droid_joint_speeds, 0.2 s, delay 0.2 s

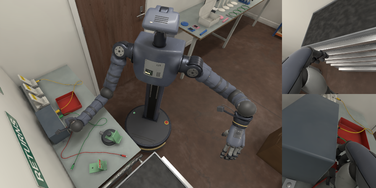R joints 27 12 5 71 -36 -107 115, 510 -473 36, 14 -22 -97, -64 -77 8, 0, tips 12 41 102, 17 66 107, 7 45 63, -10 43 55, -22 42 51. L joints 1 64 31 119 68 -93 14, 430 457 323, 0 0 -100, -100 0 0, 96, tips 15 12 123, 21 -106 124, 4 -106 125, -13 -107 122, -28 -104 102. Torso joints 759. Base. Camera 839 125 1107, -59 -16 -79, -31 95 4

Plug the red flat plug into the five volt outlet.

[-0.02, 0.00, 0.15, 0.04, 0.17, 0.09, -0.05, 1.00, 0.000, 0.000, 0.000, 0.000, 0.000, 0.000, 0.000, 0.000, 0.000, 0.000, 0.000, 0.000, 0.000, 0.000, 0.000, 0.01, 0.01, -0.02, 0.00, 0.00, 0.01, 0.01, 0.00, 0.000, 0.000, 0.000, 0.000, 0.000, 0.000, 0.000, 0.000, 0.000, 0.000, 0.000, 0.000, 0.000, 0.000, 0.000, 0.000, 0.000, 0.000, 0.00]
